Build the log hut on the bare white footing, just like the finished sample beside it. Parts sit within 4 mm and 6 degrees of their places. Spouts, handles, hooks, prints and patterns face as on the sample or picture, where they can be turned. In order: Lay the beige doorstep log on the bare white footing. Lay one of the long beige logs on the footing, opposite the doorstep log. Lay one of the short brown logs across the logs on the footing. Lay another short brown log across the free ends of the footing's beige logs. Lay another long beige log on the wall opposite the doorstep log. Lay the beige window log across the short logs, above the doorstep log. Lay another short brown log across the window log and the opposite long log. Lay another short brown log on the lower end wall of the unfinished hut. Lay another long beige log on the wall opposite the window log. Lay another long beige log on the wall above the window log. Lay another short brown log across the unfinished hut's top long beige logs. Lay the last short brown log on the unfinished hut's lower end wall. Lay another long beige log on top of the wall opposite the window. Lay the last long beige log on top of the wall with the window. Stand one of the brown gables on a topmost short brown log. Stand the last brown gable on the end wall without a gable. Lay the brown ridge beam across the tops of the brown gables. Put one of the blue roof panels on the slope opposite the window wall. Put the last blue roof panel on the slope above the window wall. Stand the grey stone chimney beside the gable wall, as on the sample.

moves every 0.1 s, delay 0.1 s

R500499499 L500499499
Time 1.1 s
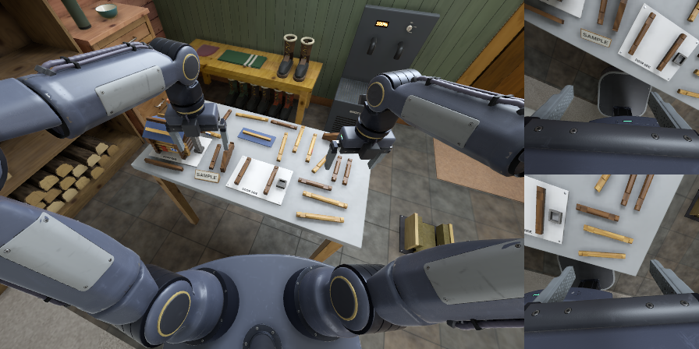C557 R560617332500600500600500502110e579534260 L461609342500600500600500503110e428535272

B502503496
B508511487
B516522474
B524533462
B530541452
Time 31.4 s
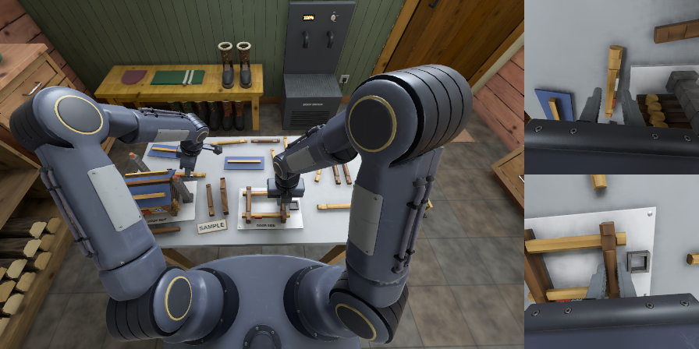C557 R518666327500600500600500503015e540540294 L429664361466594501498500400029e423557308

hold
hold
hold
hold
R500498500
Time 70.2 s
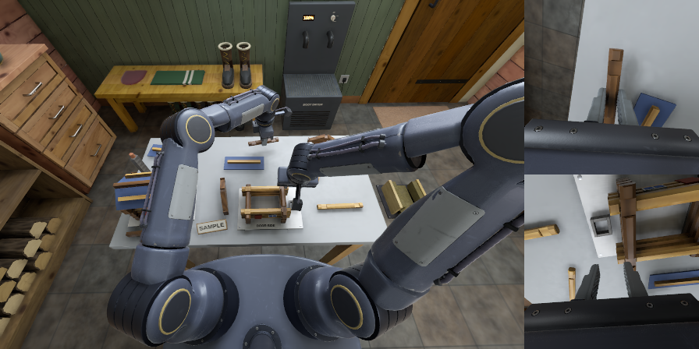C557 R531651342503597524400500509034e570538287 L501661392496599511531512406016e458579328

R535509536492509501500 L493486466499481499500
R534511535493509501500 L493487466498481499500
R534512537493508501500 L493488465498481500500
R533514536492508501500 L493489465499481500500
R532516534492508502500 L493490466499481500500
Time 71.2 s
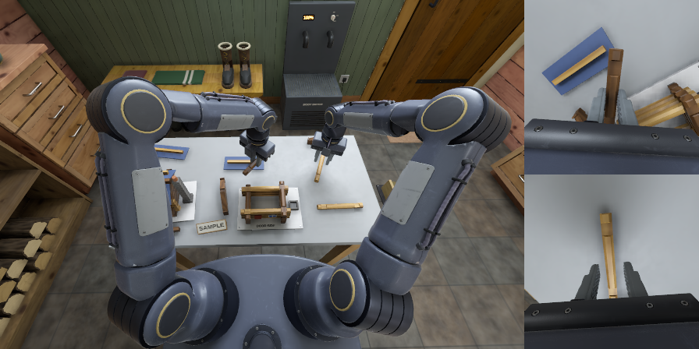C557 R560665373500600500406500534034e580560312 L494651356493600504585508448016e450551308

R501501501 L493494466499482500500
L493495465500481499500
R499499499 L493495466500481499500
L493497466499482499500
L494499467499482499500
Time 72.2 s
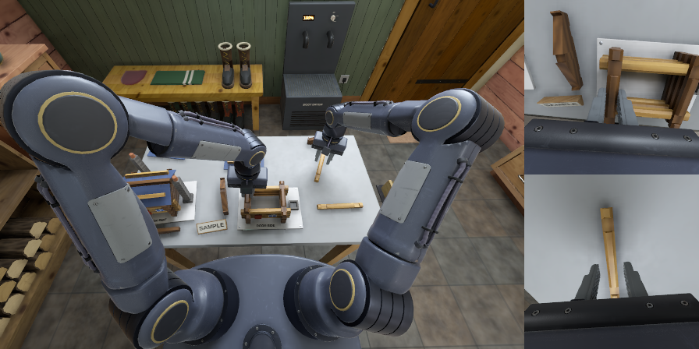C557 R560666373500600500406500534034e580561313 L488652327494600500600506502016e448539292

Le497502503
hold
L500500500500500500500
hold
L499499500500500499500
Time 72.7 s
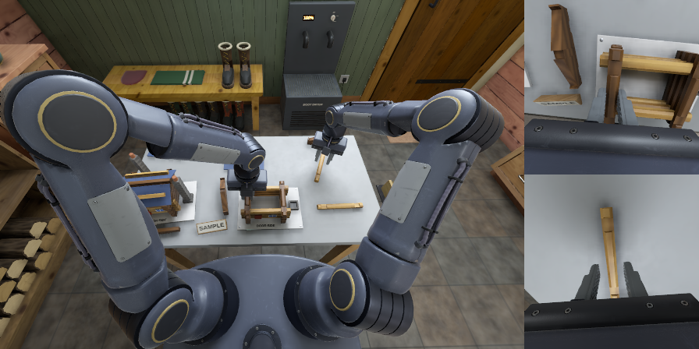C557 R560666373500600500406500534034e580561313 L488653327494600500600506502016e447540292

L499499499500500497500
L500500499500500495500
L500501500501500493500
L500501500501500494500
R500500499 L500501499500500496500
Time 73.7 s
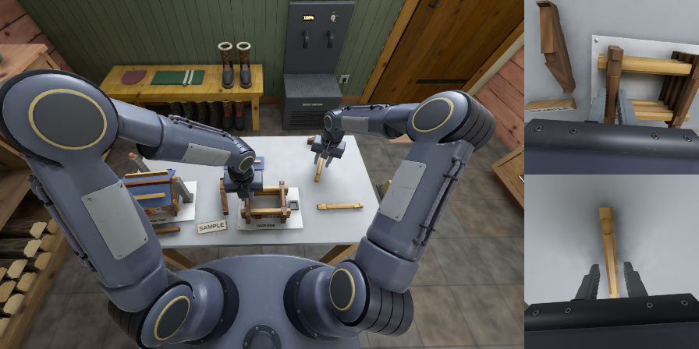C557 R560672373500600500406500534034e580564315 L488657327504600500600496502016e444541294

R500506500 L499502499
R500502499 L499500499
R500500499
L500500499
R500499499500500500465 L500500499500500500514
hold
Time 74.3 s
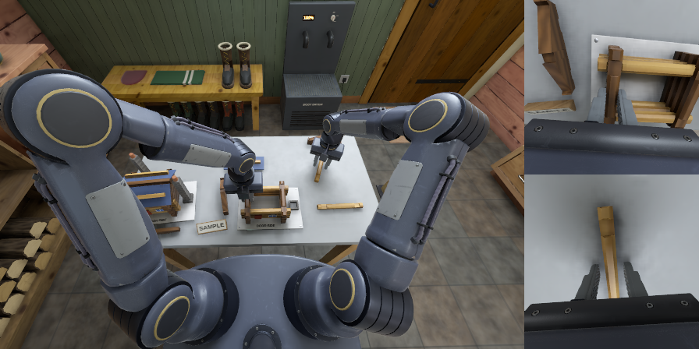C557 R560674373500600500406500534034e580565316 L488658327504600500600496502016e444541294

hold
hold
hold
hold
R499498500 L499498499
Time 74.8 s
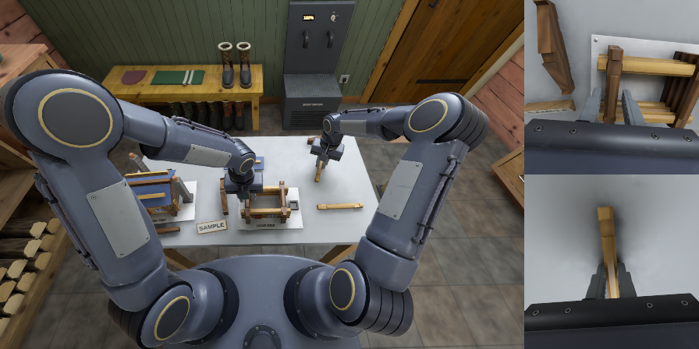C557 R560674373500600500406500534015e580565316 L488658327504600500600496502030e444541294

R499493499 L498492500
R497485498500501500500 L493486500
R491473494500505500500 L478482502500497500500
R484464490500509500500 L462481504500495501500
R476466485500513500500 L451485506500494502500
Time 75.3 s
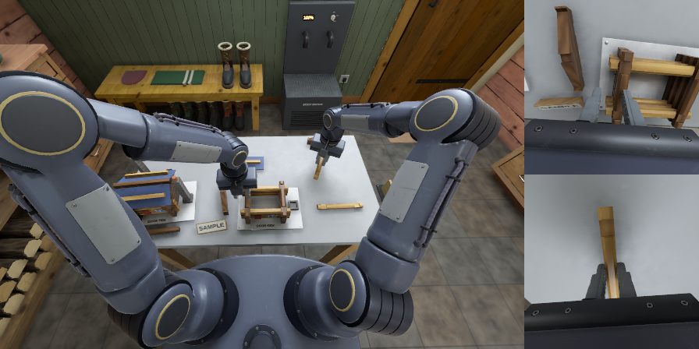C557 R556661370500600500410500543015e579558311 L477650328504600500600496507030e437538287

R471472482500517500500 L446491507500493502500
R469477481500519500500 L445496508500493502500
R469482480499519500500 L449500507500494502500
R470486480499518500500 L463502505500495502500
R470488481500518500500 L477503503
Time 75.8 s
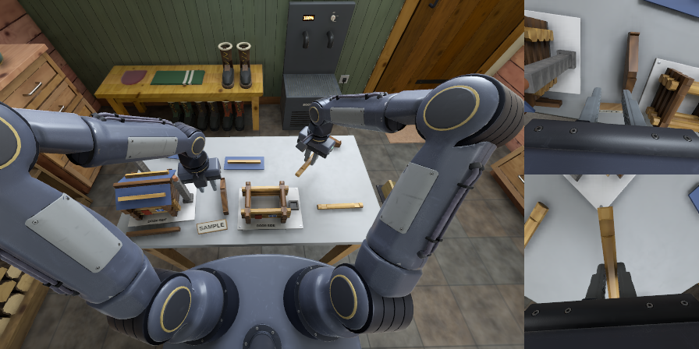C557 R539651360500600500429500571015e571549304 L452649332501600500598499518030e427537280

R471489481500518500500 L490502501500499501500
R470491480500518500500
R469493480500518500500 L500500499
R470494481500518501500
R470495481500519501500
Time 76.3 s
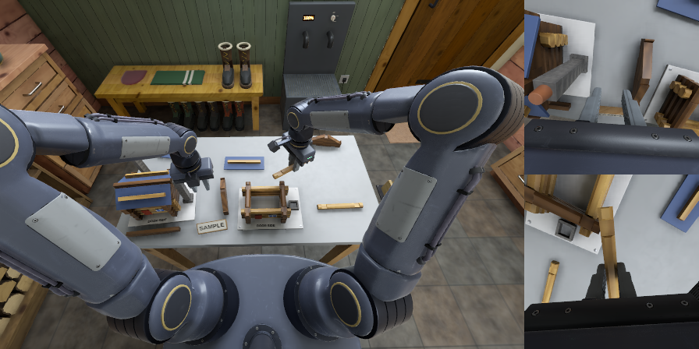C557 R523647350500600500457500590015e563544300 L451649332500600500598500518030e427537280

R470497480500519500500
R469499480500518500500
R470501481500518500500
R472504482500517500500
R475506484500515501500
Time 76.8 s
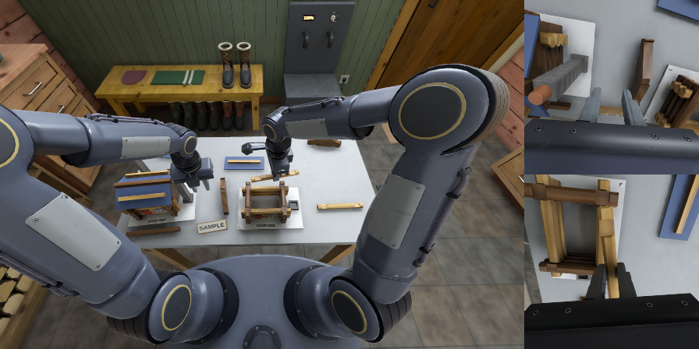C557 R507648341500600500489500599015e553541298 L451649332500600500598500518030e427537280

R481508487500511501500
R490509492500507500500
R496506496
hold
hold
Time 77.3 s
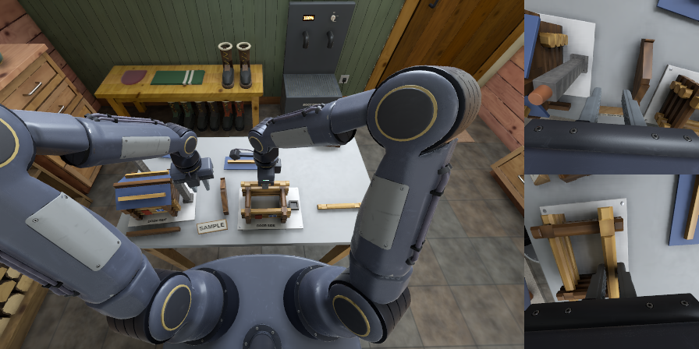C557 R503651338500600500498500600015e548542299 L451649332500600500598500518030e427537280

hold
hold
hold
R501500500
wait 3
R500503499
R500507499499500500500
R501509499
R501508499
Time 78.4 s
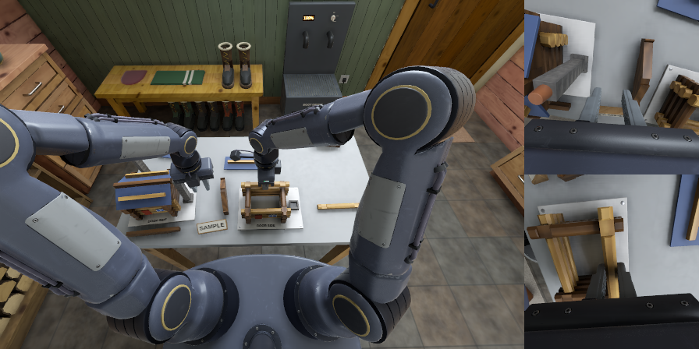C557 R503654338500600499498501600015e548543300 L451650332500600500598500518030e427537280

R501506499
R500503499500499500519
hold
hold
hold
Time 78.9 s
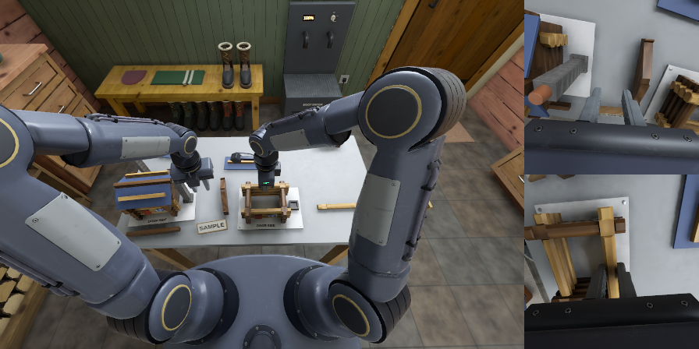C557 R503656338500600499497501600028e547544301 L451650332500600500598500518030e427537280

hold
hold
R501498499
R503493499
R508487498
R522483496
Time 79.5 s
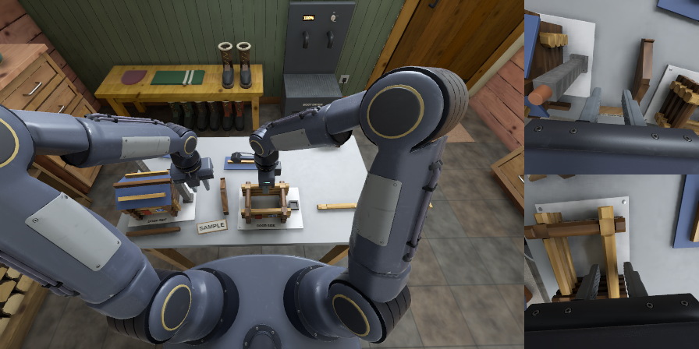C557 R505653338500600499497501600034e549542300 L451650332500600500598500518030e427537280

R537483493
R548489492e529489476
R553497491
R554503491
R556507491501500500500
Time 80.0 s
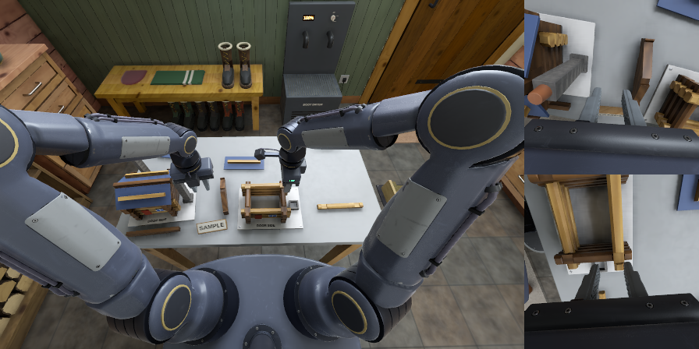C557 R529649334500600499497501600034e564537288 L451649332500600500598500518030e427537280

R554510491
R553512491 L500499499
R553514491500499499500
R552517491
R547520492
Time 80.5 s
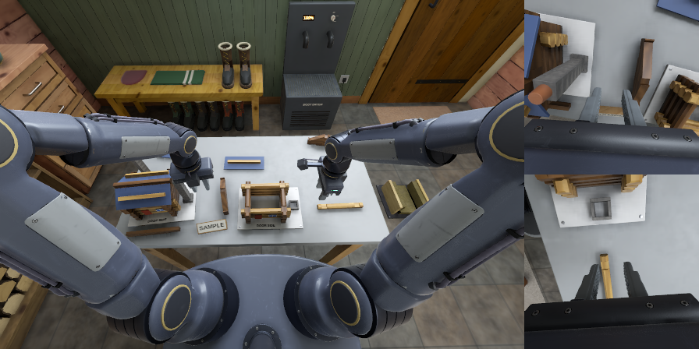C557 R558656330500600500496500600034e575538282 L451649332500600500598500518030e426537280

R542522493
R529519495
R515514497
R505508498
R501502499
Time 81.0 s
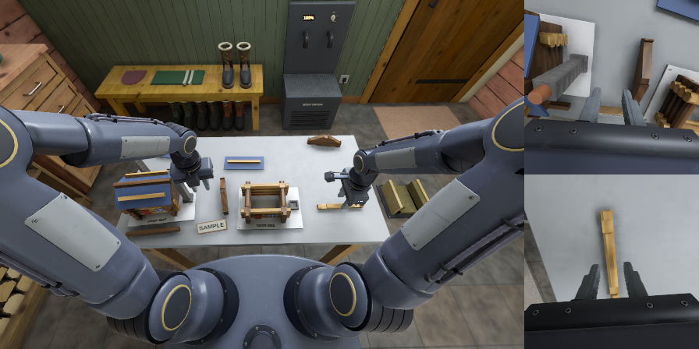C557 R571666328500600500496500600034e579541286 L451649332500600500598500518030e426537280

hold
hold
R500506500
R500513500
R500515499
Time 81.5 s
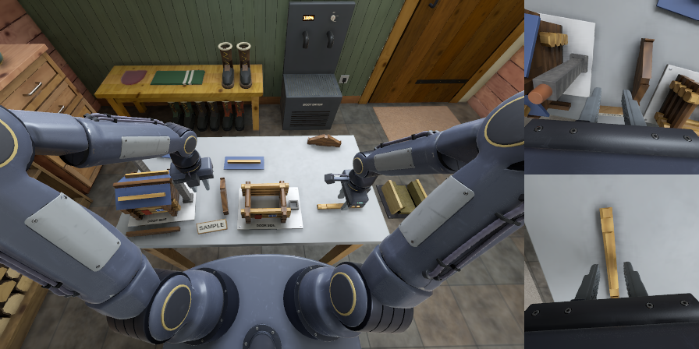C557 R571668328500600500496500600034e579542289 L451649332500600500598500518030e426537280

R500514499
R500510499
R500507499
hold
hold
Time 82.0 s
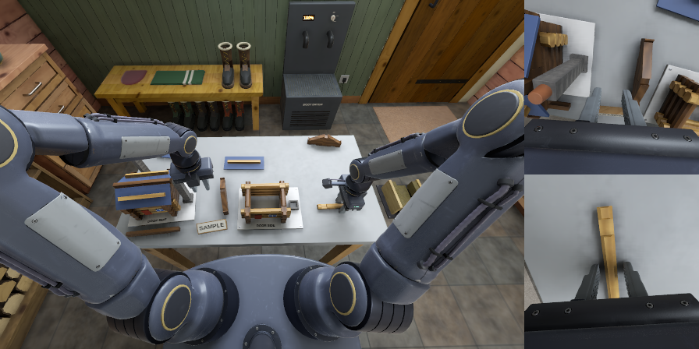C557 R571673328500600500496500600034e579544294 L451649332500600500598500518030e426537280

R500499499500500500465
hold
hold
hold
hold
hold
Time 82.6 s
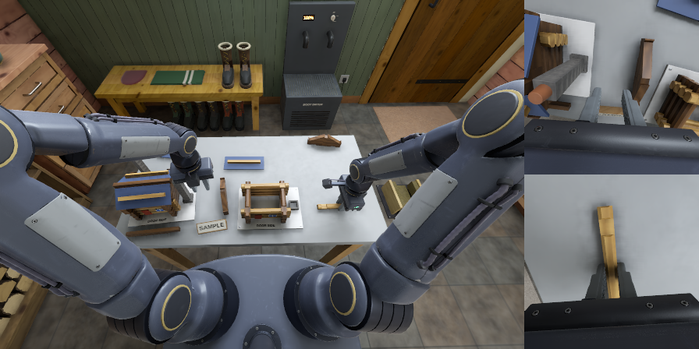C557 R571673328500600500496500600015e579544294 L451649332500600500598500518030e426537280

R499498499 L501500500500500500505
R499493499 L506502501
R498486499 L514505504
R491475498 L525509507
R482466497 L533512510
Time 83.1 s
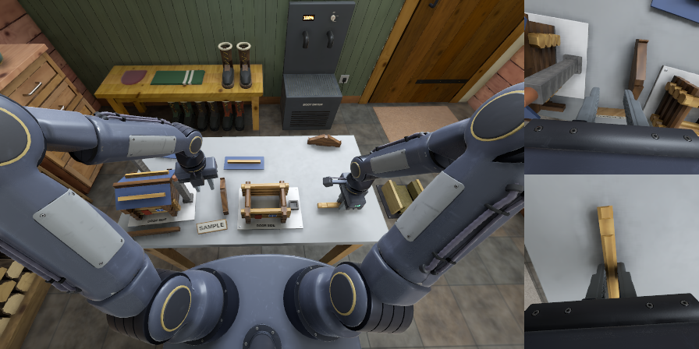C557 R570667327500600500496500600015e578541288 L457652334500600500598500518035e429539285

R472465495 L527511508
R463468493 L518508505
R455473492 L509504502
R453479492
R452484491500501501500
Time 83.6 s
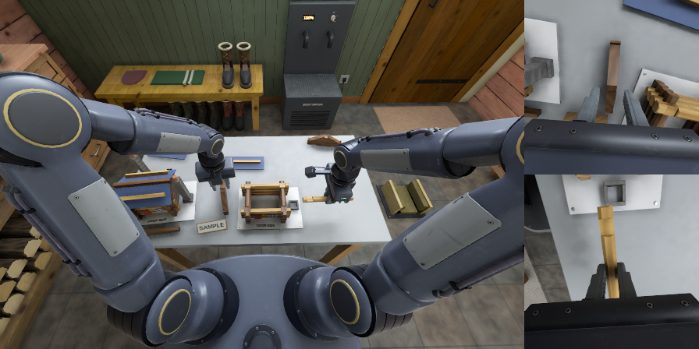C557 R547651324501600500496500600015e574536277 L465655337500600500598500518035e435541292

R451487491
R450490491
R449492492
R450495491
R450498491
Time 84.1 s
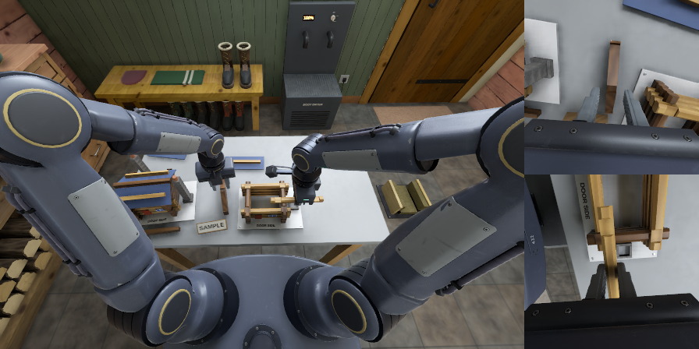C557 R522647320500600500497500600015e565535281 L465655337500600500598500518035e435541292

R453503492500501500500
R458507493e468503515
R472509495
R486509497
R495506498
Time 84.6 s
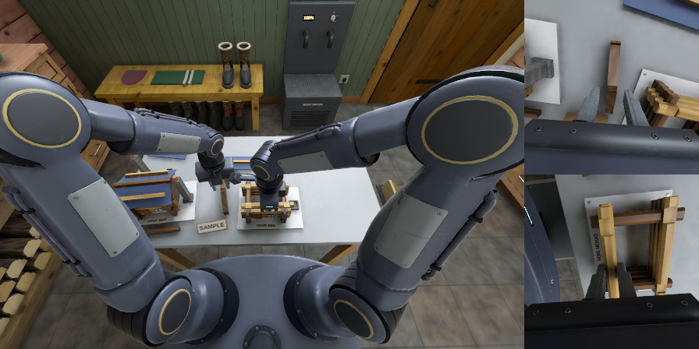C557 R504650317501600500498500600015e552536288 L465655337500600500598500518035e435541292

hold
hold
hold
R501503500 L500508500
R501507499 L500516500
R501509499 L500520499
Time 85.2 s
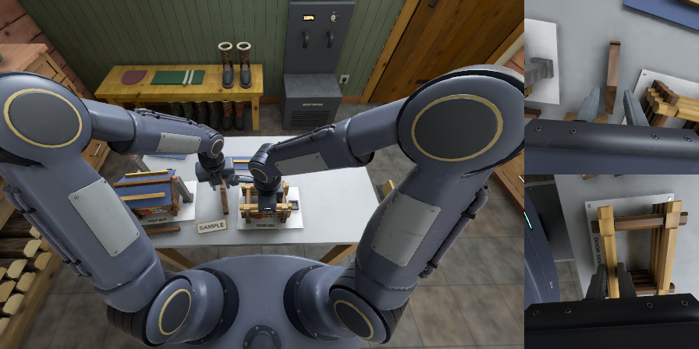C557 R504653317500600500498500600015e550537290 L465659337500600500598500518035e436542294

R501508499 L500518499
R501505499 L500513499
R500503499 L500507499
R500501499 L500503499
hold
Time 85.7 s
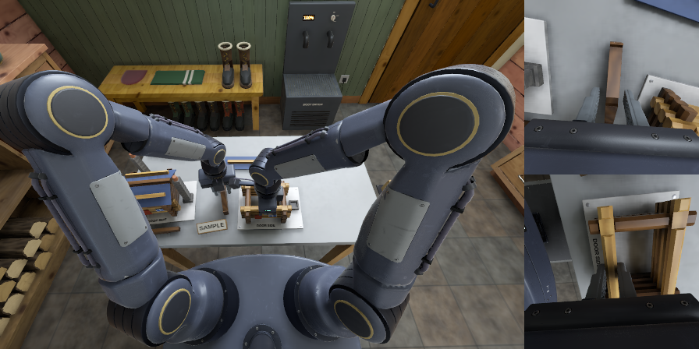C557 R504655317500600500498500600015e548538291 L465665337500600500598500518035e437544298

hold
R501499500500500500519 L501499499500500500465
hold
R500500499
hold
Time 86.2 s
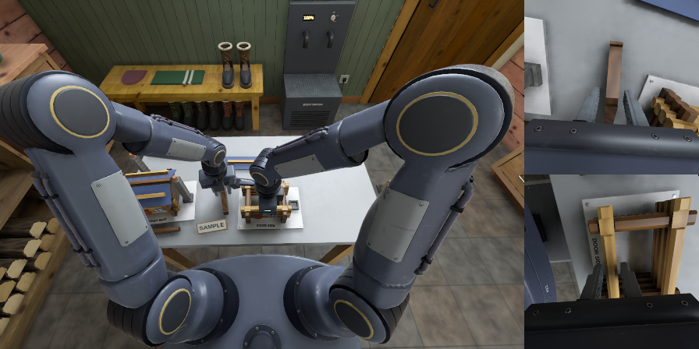C557 R504655317500600500498500600034e549538291 L465665337500600500598500518029e438544298

hold
hold
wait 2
R500498500 L500498500
R501492501 L500493500
R504486504 L500485499
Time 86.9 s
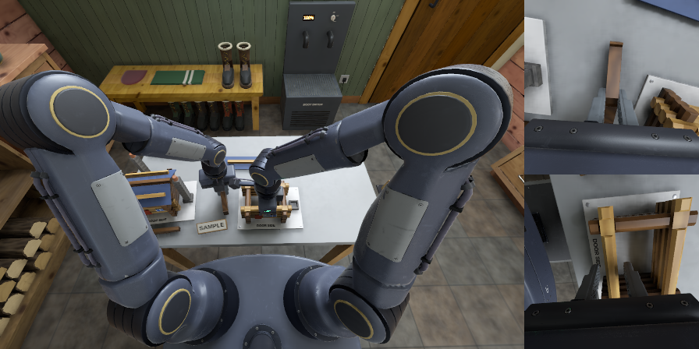C557 R504655317500600500498500600034e549537290 L465665337500600500598500518016e437544298

R513483515500501500500 L500472499
R522484528500502500500 L502460499
R529487538 L510456496500501500500
R533492543500502500500 L518458491500503500500
R535495545501503500500 L529464486500506500500
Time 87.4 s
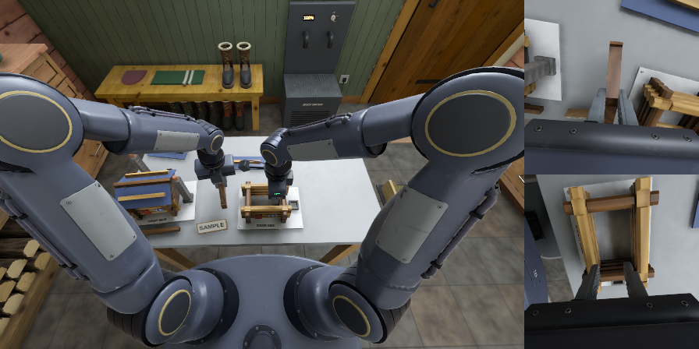C557 R514648330500600499500501600034e558538291 L468647336500600500598500517016e434538285

R535497544 L538472482500508500500
R533499543500502500500 L539486481500508500500
R534501544500503500500 L537496482499508500500
R533502543 L524506488499505500500
R533502543501502500500 L512510494500502500500
